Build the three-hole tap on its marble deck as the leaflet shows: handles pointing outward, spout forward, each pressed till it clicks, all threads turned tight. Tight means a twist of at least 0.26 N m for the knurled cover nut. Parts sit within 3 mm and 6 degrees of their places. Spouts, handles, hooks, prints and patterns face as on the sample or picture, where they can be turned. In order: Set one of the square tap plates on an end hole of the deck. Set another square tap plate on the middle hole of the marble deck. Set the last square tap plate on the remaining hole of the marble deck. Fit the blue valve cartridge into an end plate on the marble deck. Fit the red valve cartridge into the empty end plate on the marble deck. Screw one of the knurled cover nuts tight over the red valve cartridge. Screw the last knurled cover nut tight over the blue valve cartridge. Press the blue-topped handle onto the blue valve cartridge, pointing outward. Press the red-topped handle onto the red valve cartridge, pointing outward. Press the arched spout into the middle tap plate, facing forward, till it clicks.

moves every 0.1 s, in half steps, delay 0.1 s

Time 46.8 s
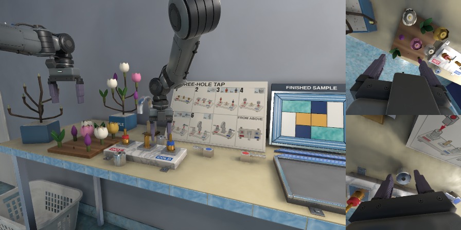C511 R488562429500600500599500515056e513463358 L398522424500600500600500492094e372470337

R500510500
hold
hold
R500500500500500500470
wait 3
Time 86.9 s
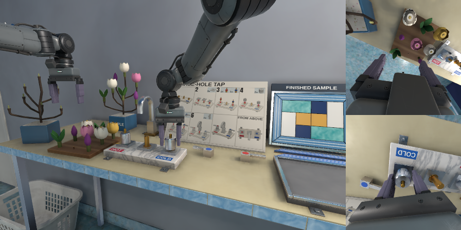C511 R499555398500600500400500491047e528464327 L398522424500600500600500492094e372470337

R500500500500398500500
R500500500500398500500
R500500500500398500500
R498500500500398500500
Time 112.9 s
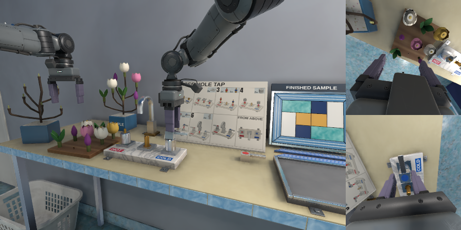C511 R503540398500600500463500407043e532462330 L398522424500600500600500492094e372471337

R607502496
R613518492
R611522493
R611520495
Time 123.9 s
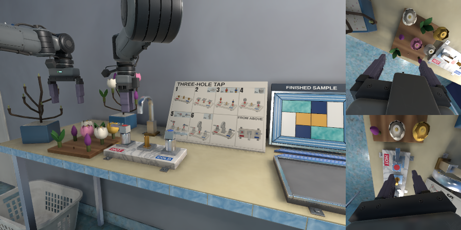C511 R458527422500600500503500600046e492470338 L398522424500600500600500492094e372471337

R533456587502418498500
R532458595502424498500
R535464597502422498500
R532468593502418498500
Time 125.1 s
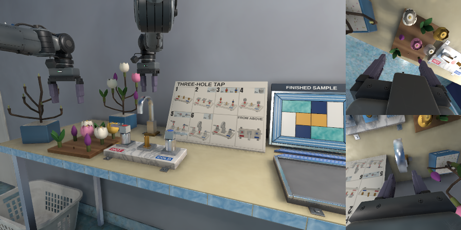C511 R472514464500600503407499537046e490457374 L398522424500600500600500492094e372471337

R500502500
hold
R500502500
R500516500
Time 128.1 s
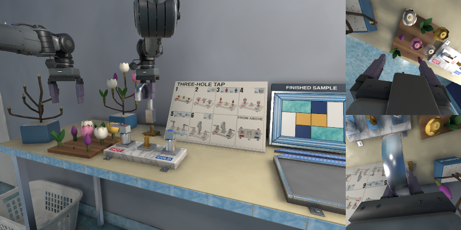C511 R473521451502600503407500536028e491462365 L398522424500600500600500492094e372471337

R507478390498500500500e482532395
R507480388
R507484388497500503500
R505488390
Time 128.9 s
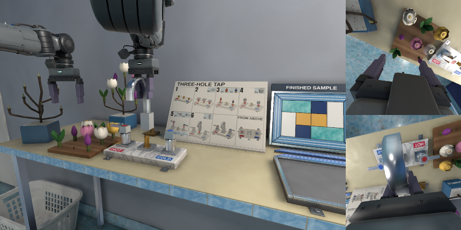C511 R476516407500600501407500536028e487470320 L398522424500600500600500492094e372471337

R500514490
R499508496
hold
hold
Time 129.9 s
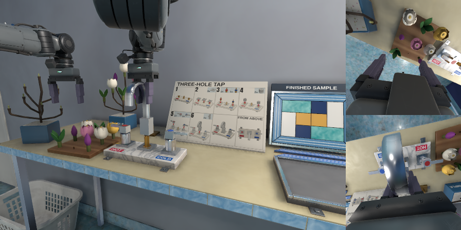C511 R476520404500600500407500536028e489470317 L398522424500600500600500492094e372471337

R500512500
R500516500
R500522500
R500526500
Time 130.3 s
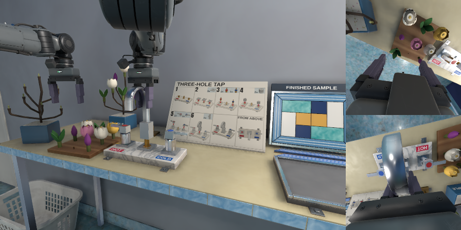C511 R476524404500600499407500537028e491470317 L398522424500600500600500492094e372471337

R500528500
R500522500
R500514500
R501512496
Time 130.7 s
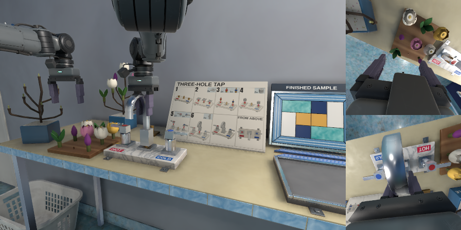C511 R476531404500600499407500537028e494470318 L398522424500600500600500492094e372471337

R502516491
R504522489
R503528487
R503528487
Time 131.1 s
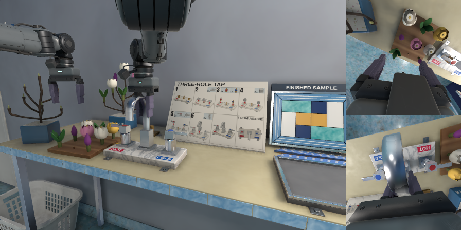C511 R476531404499600500407499537028e495470317 L398522424500600500600500492094e372471337

hold
hold
R504516489
R503508493
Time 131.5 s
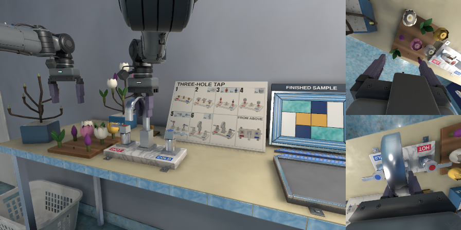C511 R476531404500600501407500538028e496470317 L398522424500600500600500492094e372471337

R503500497
R502494500
hold
hold
R502498500498498500512
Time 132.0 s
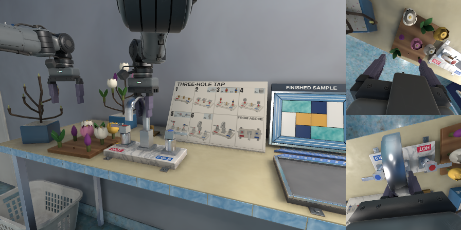C511 R476531404500600500407500537028e496470318 L398522424500600500600500492094e372471337

hold
hold
hold
hold
R498502500
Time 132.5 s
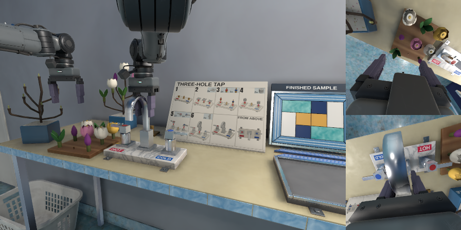C511 R476531404500600500407500537040e495470318 L398522424500600500600500492094e372471337

hold
R500500500
hold
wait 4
Re509498492
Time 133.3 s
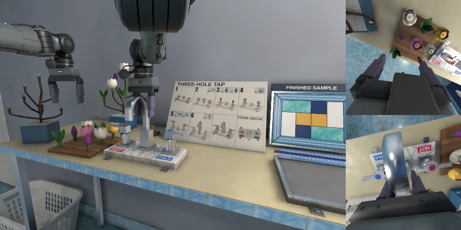C511 R476531404500600499407500537040e495470318 L398522424500600500600500492094e372471337

hold
Re511500494
hold
Re512500499
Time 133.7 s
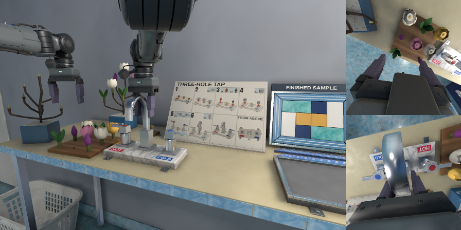C511 R476531404500600499407500537040e496470317 L398522424500600500600500492094e372471337

hold
Re509500506
hold
Re506500511
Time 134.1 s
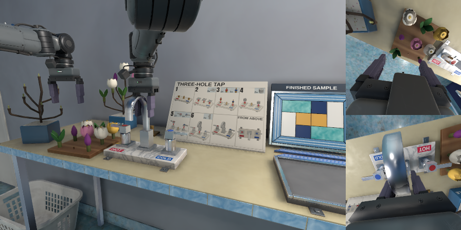C511 R476531404500600499407500536040e498470317 L398522424500600500600500492094e372471337

Re508502517
Re506502517
Re504502518
Re503502522
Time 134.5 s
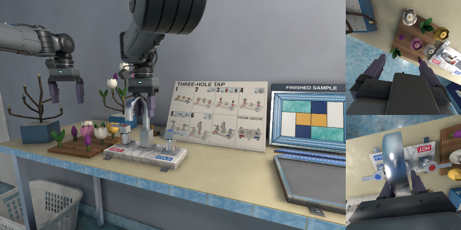C511 R476531404500600499407500536040e499470320 L398522424500600500600500492094e372471337

Re501502524
R500494500500502500540
R500478500500502500540e527500521
R502458500502500500540
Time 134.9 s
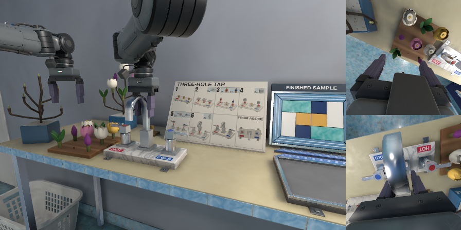C511 R476531404499600500407500537040e500470324 L398522424500600500600500492094e372471337

R501436504504500501540
R502420502509500502540
R505408503517500503540
R520412498524500505532
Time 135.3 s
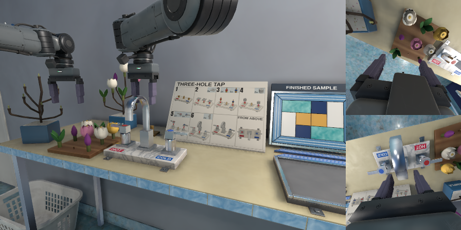C511 R476518405499600504407498537062e514469329 L398522424500600500600500492094e372471337

R545434492528500506500
R559462488528500506500
R561482487524500505500
R557492490519500504500
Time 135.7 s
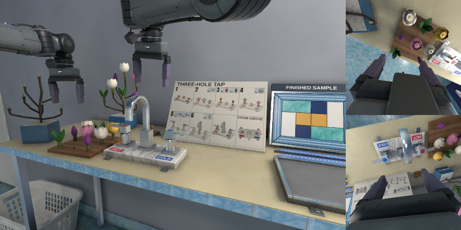C511 R485503403495597523407486535094e521466318 L398522424500600500600500492094e372471337

R551500489515500503500e346506439
R543504489512502499500e340496468
R530504489508502498500e375490490
R519506492
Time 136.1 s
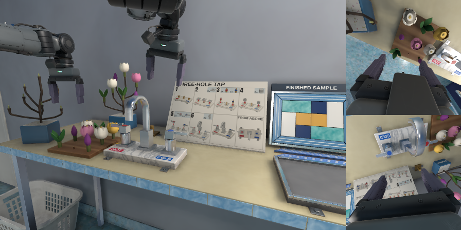C511 R495501401491593535408479533094e490467304 L398522424500600500600500492094e372471337

hold
hold
hold
hold
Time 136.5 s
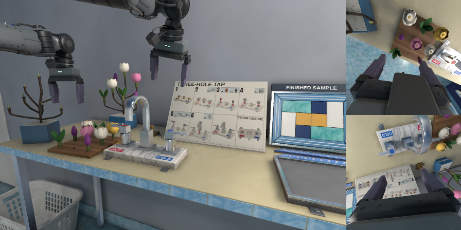C511 R497502400492593536408479533094e482466304 L398522424500600500600500492094e372471337

hold
hold
hold
hold
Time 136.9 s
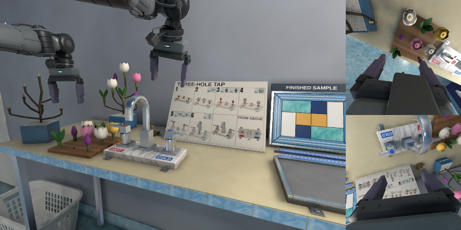C511 R497502400492593536408479533094e482466304 L398522424500600500600500492094e372471337

hold
hold
hold
hold
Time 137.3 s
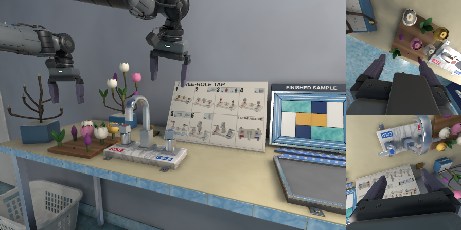C511 R497502400492593536408479533094e482466304 L398522424500600500600500492094e372471337

done
